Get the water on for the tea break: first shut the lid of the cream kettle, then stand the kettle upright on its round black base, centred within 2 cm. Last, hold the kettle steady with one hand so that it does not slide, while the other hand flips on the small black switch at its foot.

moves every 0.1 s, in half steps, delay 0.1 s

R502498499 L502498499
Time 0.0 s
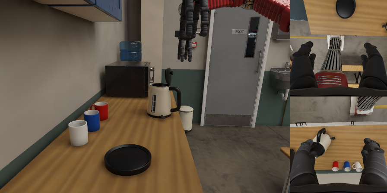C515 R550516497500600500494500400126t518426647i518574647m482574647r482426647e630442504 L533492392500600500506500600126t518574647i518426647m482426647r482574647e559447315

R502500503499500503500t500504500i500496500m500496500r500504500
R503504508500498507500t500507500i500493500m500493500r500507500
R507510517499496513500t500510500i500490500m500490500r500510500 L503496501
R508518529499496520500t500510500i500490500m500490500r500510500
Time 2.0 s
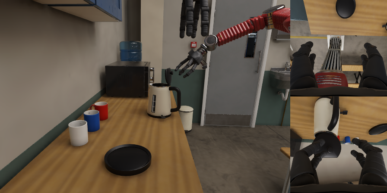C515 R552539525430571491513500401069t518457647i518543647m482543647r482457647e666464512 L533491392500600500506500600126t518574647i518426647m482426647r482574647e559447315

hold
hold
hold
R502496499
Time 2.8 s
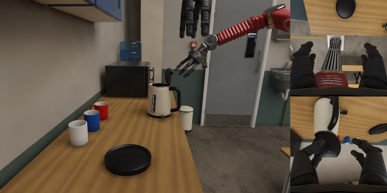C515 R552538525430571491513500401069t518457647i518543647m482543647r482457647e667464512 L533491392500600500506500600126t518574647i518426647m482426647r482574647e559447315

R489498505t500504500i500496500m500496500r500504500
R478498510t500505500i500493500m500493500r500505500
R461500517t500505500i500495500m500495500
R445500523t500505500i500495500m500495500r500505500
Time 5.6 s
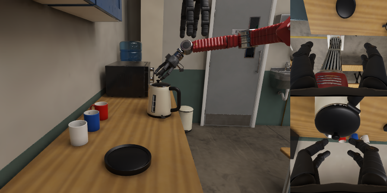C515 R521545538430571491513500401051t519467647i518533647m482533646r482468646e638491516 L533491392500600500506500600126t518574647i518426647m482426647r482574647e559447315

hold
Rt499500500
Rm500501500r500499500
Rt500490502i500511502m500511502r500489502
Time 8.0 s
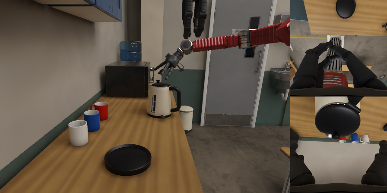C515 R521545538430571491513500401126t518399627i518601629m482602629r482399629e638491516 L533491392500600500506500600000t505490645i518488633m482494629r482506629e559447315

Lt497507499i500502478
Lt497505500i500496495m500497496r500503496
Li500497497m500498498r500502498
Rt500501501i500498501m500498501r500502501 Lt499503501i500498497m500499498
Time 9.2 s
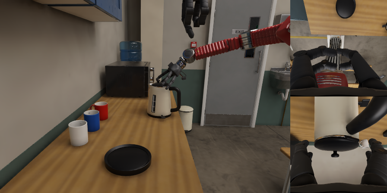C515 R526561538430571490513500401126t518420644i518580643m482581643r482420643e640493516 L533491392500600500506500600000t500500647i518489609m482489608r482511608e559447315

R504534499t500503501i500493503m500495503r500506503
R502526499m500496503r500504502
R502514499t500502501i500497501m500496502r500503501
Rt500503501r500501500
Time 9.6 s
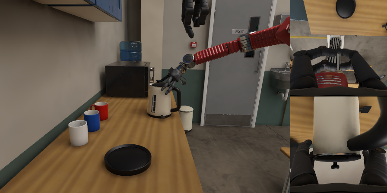C515 R526567538430571491513500401126t518424646i518574646m482575646r482425646e639495515 L533491392500600500506500600000t500500647i518489609m482489608r482511608e559447315

Rt500502500i500494502m500494502r500505502
Rt500508503i500483505m500484505r500517506
Rt500520505i500464506m500465506r500536507
Rt500535505i500444500m500444501r500559503
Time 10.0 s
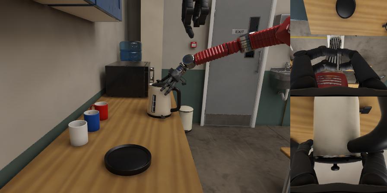C515 R526567538430571491513500401114t518431648i518562650m482562650r482431648e639495515 L533491392500600500506500600000t500500647i518489609m482489608r482511608e559447315

Rt500540502i500438493m500439494r500566497
Rr500564497
hold
hold
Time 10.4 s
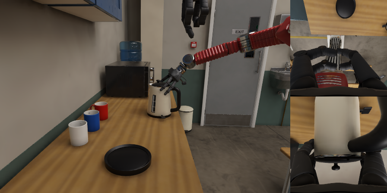C515 R526567538430571491513500401111t519433648i518560650m482560650r482433648e639495515 L533491392500600500506500600000t500500647i518489609m482489608r482511608e559447315

hold
R500486493 L499510496502504503500
R498470487 L495526493505508507500
R495440475 L491550487505514511500
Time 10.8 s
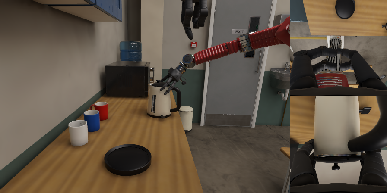C515 R526566537431572490514500401111t519434649i518560650m482560650r482433648e639495515 L532495392498600502509498600000t500500647i518489609m482489608r482511608e558448313

R488410462501498504500 L488568479509518516500
R486408437501494504500 L487580475511522519500
R479440410498490501500 L486582476512522521500
R472466396498488501500 L483586478512524521500
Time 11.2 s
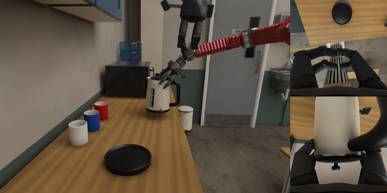C515 R522553524431571488518500402111t519434649i518560650m482561650r482433648e641490516 L528511388486598510524494597000t500500647i518489609m482489608r482511608e555457302

R466482394498488501500 L481588479512524521500
R470488392498486501500e473516496 L483586478511522519500
R473486393498486501500e469520494 L484582477511522519500
R473484393499486503500e466526492 L485584479512524521500
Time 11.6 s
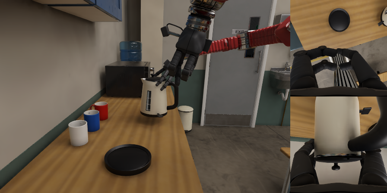C515 R515552502432571481527500404111t519434649i518560650m482560650r482433648e636494515 L523530384474594521541491591000t500500647i518489609m482489608r482511608e553467291

R473490393498488501500e459530489 L485588479512524521500
R471488394498488501500e455528487 L483586478512522521500
R471486391498486501500e450530483 L481586476512522521500
R473488393498486501500e448530480 L484584477512522521500
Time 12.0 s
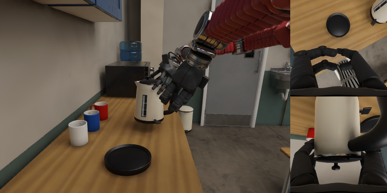C515 R507552479434571474536500407110t519434649i518560650m482561650r482433648e626501512 L518549381465587534558492581000t500500647i518489609m482489608r482511608e554480281

R474488394498488501500e446528479 L484586477509524520500
R475486396501488502500e443530474 L484584480509524520500
R473488397500486500500e440530469 L482582481512522521500
R473488393498486501500e436528464 L483584478512522521500
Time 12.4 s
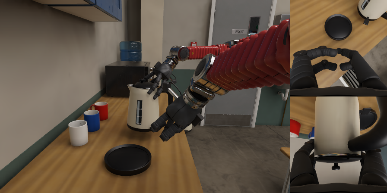C515 R501552456437571468545500411110t519434649i518560650m482561650r482433648e614508506 L514568377459578547572496569000t500500647i518489609m482489608r482511608e558494274

R473486393498488501500e437524461 L485576479510520518500
R473488393498488501500e433522456 L490560482507516514500
R474488394498486501500e433518451 L495536489507510510500
R473488397498486501500e435518448 L498514494503504505500
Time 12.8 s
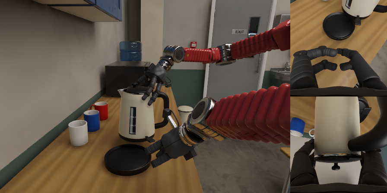C515 R493552433441571462553499415110t519434649i518560650m482561650r482433648e600513497 L511582374458571556580500560000t500500647i518489609m482489608r482511608e561504271

R474490399499488503500e437516444
R479506410501490502500e448518446
R484520426500494500500e460520452
R491524455e477518467
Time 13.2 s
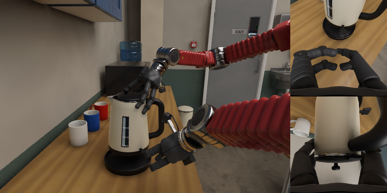C515 R487555413443571458559500419110t519434649i518560650m482561650r482433648e588517485 L511582373458571557580500560000t500500647i518489609m482489608r482511608e561505270

R499518477498498501500e490514482
R504502495e498506494
R507496500e499502498
Re498498501
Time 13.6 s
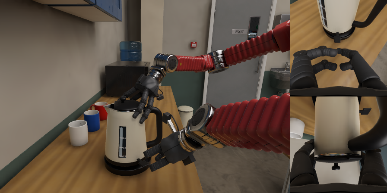C515 R487559410444571457560500420110t519434649i518560650m482561650r482433648e587520483 L511582374458571557580500560000t500500647i518489609m482489608r482511608e561504270

hold
hold
hold
R508488502 L506494501
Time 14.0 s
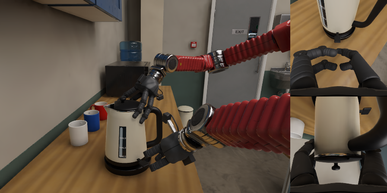C515 R486559410444571457560500420110t519434649i518560650m482561650r482433648e587520483 L511582374458571557580500560000t500500647i518489609m482489608r482511608e561505270

R508486502 L507492500
hold
hold
hold
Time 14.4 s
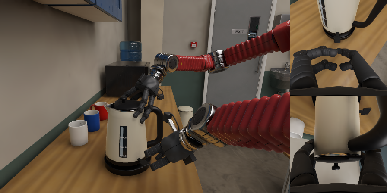C515 R487558410443571457560500420110t519434649i518560650m482561650r482433648e587519483 L511582374458571557580500560000t500500647i518489609m482489608r482511608e561504270

R509494503502502499500 L497498509
R512498507 L489502520
R512502507503500501500t499537502i501440493m501440494r501563497 L479508534
R508502504i501439493m501440494r501563497 L474514544
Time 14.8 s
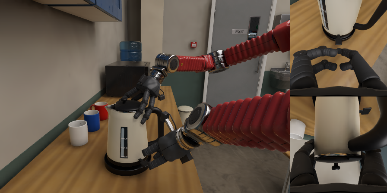C515 R488560411443572459559501420110t519434649i518560650m482561650r482433648e588520483 L508583378458571557580500560000t500500647i518489609m482489608r482511608e559505275

R506502501 L471518546
R504504499i501440493m501440494r501563497 L474520540
R506500498i501440493m501440494r501563497 L484522526e492510542
R507498500i501440493m501440494r501563497 L495522511
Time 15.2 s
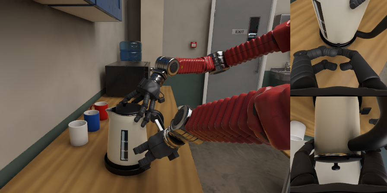C515 R488562411443571459560501420110t519434649i518560650m482560650r482433648e588521483 L502588386458571557580500560000t500500647i518489609m482489608r482511608e557507286

Ri501440493m501440494r501563497
Ri501440493m501440494r501563497 L503502498
Rt499537502i501440493m501440494r501563497
Ri501440493m501440494r501563497
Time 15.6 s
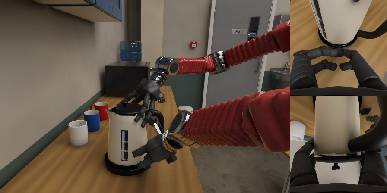C515 R488562411444571459560501420110t519434649i518560650m482561650r482433648e589521483 L502590386458571557580500560000t500500647i518489609m482489608r482511608e557509287

Ri501439493m501440494r501563497 L503496501
Ri501440493m501440494r501563497 L504504502
Ri501440493m501440494r501563497 L504514502
Ri501440493m501440494r501563497 L504520502
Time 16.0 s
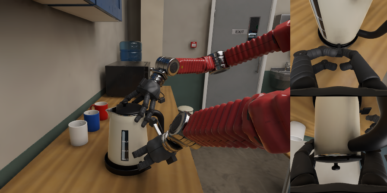C515 R488562411444572459560501420110t518434649i518560650m482560650r482433648e589521483 L502592387458571557580500560000t500500647i518489609m482489608r482511608e557510288

Ri501440493m501440494r501563497 L503520501
Ri501440493m501440494r501563497 L503520501
Ri501440493m501440494r501563497 L502520499
Ri501440493m501440494r501563497 L503518498
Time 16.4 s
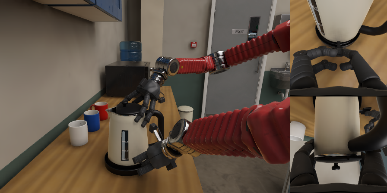C515 R488562411444572459559501420110t518434649i518560650m482560650r482433648e589521483 L502597387458571557580500560000t501500647i518489609m482489608r482511608e558514289

Ri501440493m501440494r501563497 L502518499
Ri501440493m501440494r501563497 L503508501
Ri501440493m501440494r501563497
Ri501440493m501440494r501563497 L501496497t499502501
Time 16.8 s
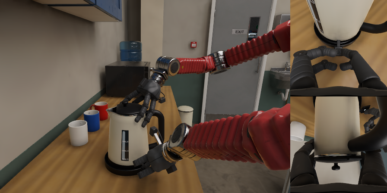C515 R488562411443572459559501419110t518434649i518560650m482560650r482433648e589521483 L502599387458570557580500560000t501498646i518489609m482489608r482511608e559515290

Ri501440493m501440494r501563497 L501484497
Ri501440493m501440494r501563497 L502462496t499503501
Ri501440493m501440494r501563497 L507446493t500501500
Ri501440493m501440494r501563497 L519446478e497466463
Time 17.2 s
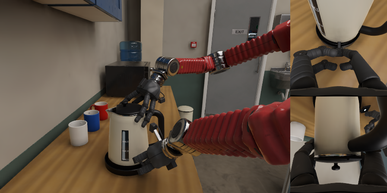C515 R488563411444572459560500420110t518434649i518560650m482560650r482433648e589521483 L503592386458571557580500560000t500501647i518489609m482489608r482511608e558511287

Ri501440493m501440494r501563497 L528458466t500499500
Ri501440493m501440494r501563497 L526472467t500499500
Ri501440493m501440494r501563497 L518484480
Ri501440493m501440494r501563497 L510490490
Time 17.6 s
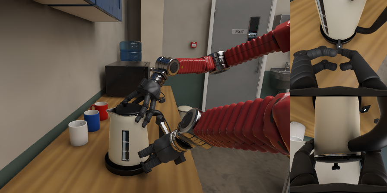C515 R488563411444572459560500420110t518434649i518560650m482561650r482433648e589521483 L507587380458571557580500560000t500500647i518489609m482489608r482511608e559508278

Rt499536502i501439493m501439494r501563497
Ri501439493m501439494r501563497
Ri501440493m501439494r501563497
Ri501440493m501439494r501563497
